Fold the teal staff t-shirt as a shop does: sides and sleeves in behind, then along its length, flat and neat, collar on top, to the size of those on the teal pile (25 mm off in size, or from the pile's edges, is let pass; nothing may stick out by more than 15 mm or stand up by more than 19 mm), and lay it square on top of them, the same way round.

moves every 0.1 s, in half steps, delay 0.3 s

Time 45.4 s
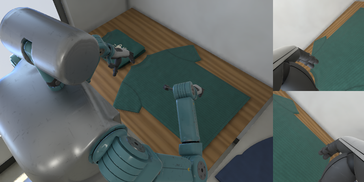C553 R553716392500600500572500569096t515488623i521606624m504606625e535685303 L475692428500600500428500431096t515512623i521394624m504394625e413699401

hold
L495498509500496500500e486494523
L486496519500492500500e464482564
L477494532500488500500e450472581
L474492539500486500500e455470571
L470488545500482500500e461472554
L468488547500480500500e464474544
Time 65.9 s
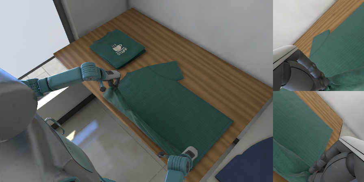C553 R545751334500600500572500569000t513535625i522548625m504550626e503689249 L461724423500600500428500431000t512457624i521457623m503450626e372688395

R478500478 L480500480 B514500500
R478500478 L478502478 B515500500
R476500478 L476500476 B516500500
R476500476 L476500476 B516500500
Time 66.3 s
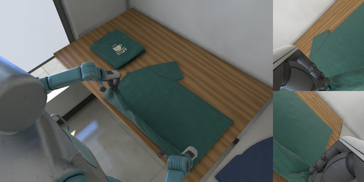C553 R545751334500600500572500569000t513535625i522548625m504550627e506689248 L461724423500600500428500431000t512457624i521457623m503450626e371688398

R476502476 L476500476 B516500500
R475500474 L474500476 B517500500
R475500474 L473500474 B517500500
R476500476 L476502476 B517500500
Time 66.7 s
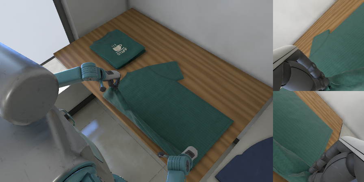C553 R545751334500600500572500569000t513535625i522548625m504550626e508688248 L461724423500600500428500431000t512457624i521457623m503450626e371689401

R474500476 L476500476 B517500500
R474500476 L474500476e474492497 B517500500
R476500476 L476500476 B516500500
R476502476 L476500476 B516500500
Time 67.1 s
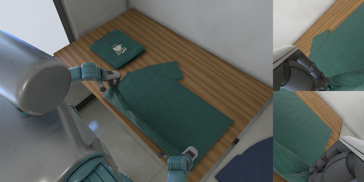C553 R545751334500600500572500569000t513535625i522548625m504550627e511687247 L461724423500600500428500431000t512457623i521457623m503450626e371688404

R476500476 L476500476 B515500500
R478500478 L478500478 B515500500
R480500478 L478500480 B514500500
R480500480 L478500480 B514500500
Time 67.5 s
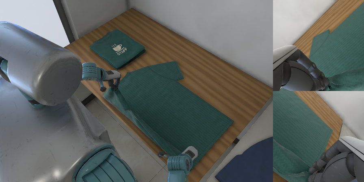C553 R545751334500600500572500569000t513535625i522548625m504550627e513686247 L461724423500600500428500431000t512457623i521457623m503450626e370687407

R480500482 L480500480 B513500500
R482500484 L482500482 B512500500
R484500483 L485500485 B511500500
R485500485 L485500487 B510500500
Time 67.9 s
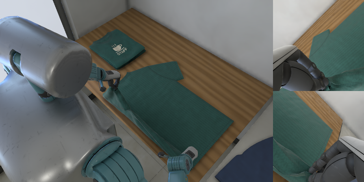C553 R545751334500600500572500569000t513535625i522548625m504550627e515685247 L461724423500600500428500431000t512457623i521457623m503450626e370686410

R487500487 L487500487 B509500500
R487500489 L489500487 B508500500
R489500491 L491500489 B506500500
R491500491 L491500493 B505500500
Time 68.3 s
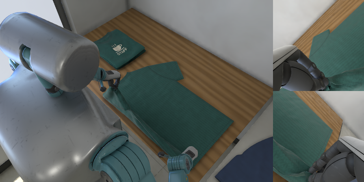C553 R545751334500600500572500569000t513535625i522548625m504550627e516683247 L461724423500600500428500431000t512457623i521457623m503450626e370685411

R495500492 L493500495 B504500500
R498500496 L496500496 B503500500
L498500498
R498500498
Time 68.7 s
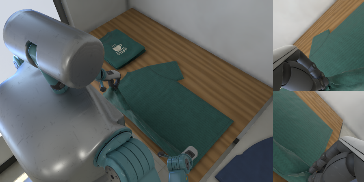C553 R545751334500600500572500569000t513535625i522548625m504550627e516683247 L461724423500600500428500431000t512457623i521457623m503450626e370685412

hold
hold
hold
hold
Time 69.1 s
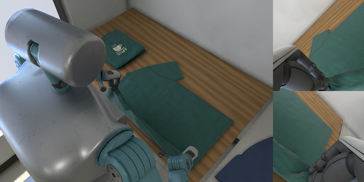C553 R545751334500600500572500569000t513535625i522548625m504550627e516683247 L461724423500600500428500431000t512457623i521457623m503450626e370685412

hold
hold
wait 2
R504496500500504500500 L502498504
R506494499500510500500 L503494510500498500500
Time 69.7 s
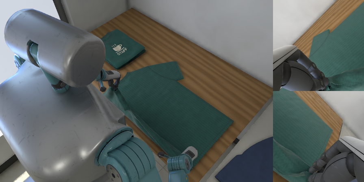C553 R545751334500600500572500569000t513535625i522548625m504550627e516683247 L461724423500600500428500431000t512457623i521457623m503450626e370685412

R508492501500514500500 L506492516500496500500
R510490501500514500500 L508492517500496500500
R510490501500514500500 L508492515500496500500
R510492499500512500500 L505494514
hold
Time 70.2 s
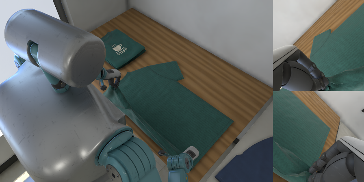C553 R546750334500600500577500564000t513535625i522548625m504550627e515684248 L462723425500600500429500430000t512457623i521457623m503450626e372685413

hold
L500498500
hold
hold
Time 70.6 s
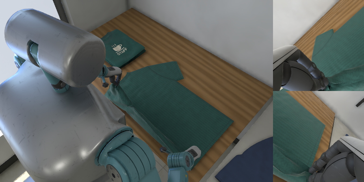C553 R548748334500600500581500559000t513535625i522548625m504550627e514685249 L463722428500600500430500429000t512457623i521457623m503450626e373685414

hold
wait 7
R504502504498504500500 L511504511500498500500
R509504507498508500500 L522508522
R511506511498512502500 L531510527498496502500
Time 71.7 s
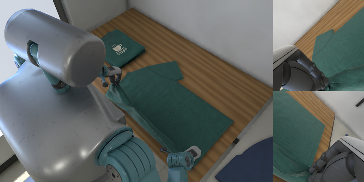C553 R548748334500600500581500559000t513535625i522548625m504550627e514685249 L463722428500600500430500429000t512457623i521457623m503450626e373685414

R511508511500512502500 L531514529
R511510511500514502500 L533518531498496502500
R513510511500514500500 L535520533500496500500
R513512513498516502500 L538526535500496500500
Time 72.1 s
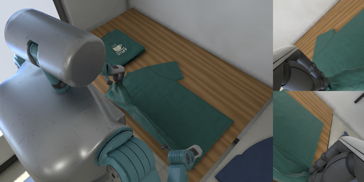C553 R550749336499600499585502553000t513535625i522548625m504550627e513688252 L468724433499600499432498427000t512457623i521457623m503450626e379687415

R513514511498516502500 L538530537498496502500
R513514511500516502500 L538534537498496502500
R511516511500516502500 L536538535498494500500
R511516511498516502500 L533542533498494500500
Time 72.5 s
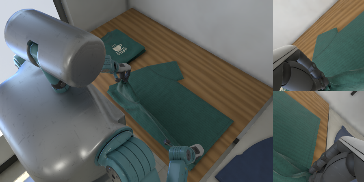C553 R552752338497600499590503543000t513535625i522548625m504550627e511692258 L476729440498600498434497425000t512457623i521457623m503450626e388690417

R511516509498518502500 L531546531
R511518509500518502500 L531548529500496502500
R509520507500516502500 L529550525500494502500
R507518507498516502500 L524550522498494500500
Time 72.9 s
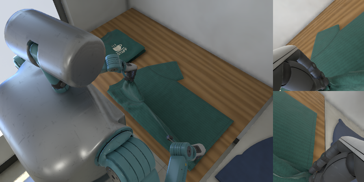C553 R555755340495600499595505532000t513535625i522548625m504550627e510695264 L483738447497600496436495423000t512457623i521457623m503450626e396692417

R505516506498516502500 L520552520498496500500
R505516506498516502500 L518550516500496500500
R504518504498514502500 L513548513500496502500
R504516504500514502500 L511546511498496502500
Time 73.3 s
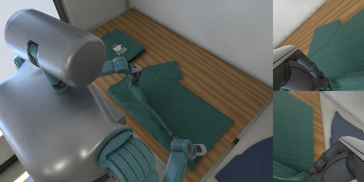C553 R556760342493600499598507519000t513535625i522548625m504550627e508698270 L489750452496600494439493421000t512457623i521457623m503450626e404693416

R502514502500512500500 L509544509
R502512502500512500500 L507540507500496500500
R502510502500510502500 L505534506
L502520504500498500500
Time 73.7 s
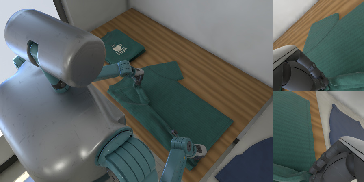C553 R557762342492600499599508511000t512535625i522548625m504550627e506699274 L491758454495600493441491420000t512457623i521457623m503450626e410694414

R500502500
hold
hold
hold
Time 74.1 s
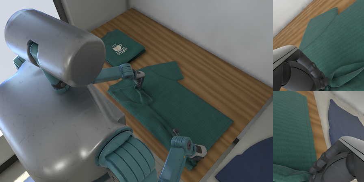C553 R557764343491600500599509506000t512535625i522548625m504550627e505700276 L491763454495600493443491419000t512457623i521457623m503450626e413694413

L500500500
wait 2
R504502502500500498500t508544477 L502502502502500500500t508463478i496522486
R508502501500500496500t507535484i497481490m501490493 L505502506502500498500t506472486i498513492m502510494
R508502501500500496500t504509496i499505500m500508498 L507504507504500498500t504497497i500491502m501491499
R508502501500500496500t503485500i500523501m501522499 L505504510504500498500t503522502i501471504m501478500
R508504501500500496500t503479500i500528500m502527500 L507504509504500498500t502530501i502472501m500473500
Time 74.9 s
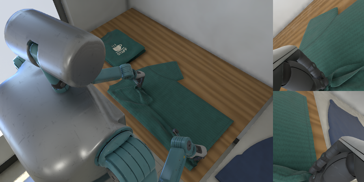C553 R558764343492600500599508507000t512535625i522548625m503550627e506700276 L492763455496600494442492419000t512457623i521457623m503450626e413694413

R510504503500500496500t502476501i500526499m502521500 L507502509504500498500t502530501i500479500m500479499
R508502503502500496500t500488500i500513500m500509500 L507502507504500498500t500514500i499488499m500491499
R508502501502500496500t500497500i500503500 L507502507t500503500m500499499
R508502499500500496500 L505504508504500498500
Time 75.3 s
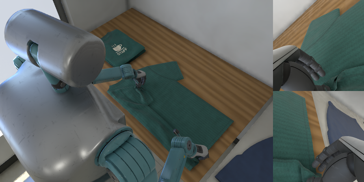C553 R560765343496600499600504507045t515517625i521576625m505577625e506700277 L493764457497600497442496418044t515483624i522427626m504422626e414694413

R510502501500500496500 L505504508504500498500i500499500
R508502503500500496500t500501500 L507504507504500498500
R508502501502500496500 L507502507502500498500
R506502501 L503502506502500498500
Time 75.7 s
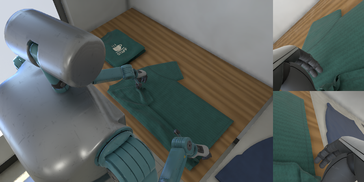C553 R562765343498600500600502507046t515516625i521577625m504577626e506700277 L494765459499600499442498418046t515484624i521423626m504423625e416694413

hold
hold
hold
hold
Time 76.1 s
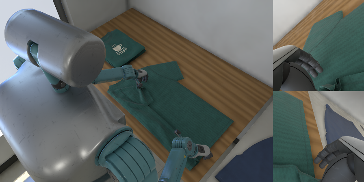C553 R563765344500600500600500507045t515517625i521577625m504577626e506700277 L495765460500600500442500418046t515484624i521423626m504423625e416694413

R504502502 L505502506
R508502503 L507506509
R513504505e515498507 L511506511
R513504505 L511506513
R517502506 L514502517
R521500508 L514502519
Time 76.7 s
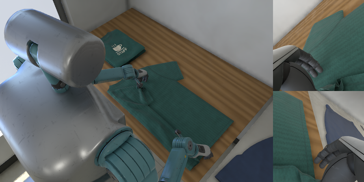C553 R564766344500600500600500507045t515517625i521577625m504577626e508700278 L496766461500600500442500418046t515484624i521423626m504423625e419693414

R523500510 L516500523
R523500510 L516500523
R523500510 L516498523
R523500508 L516500523
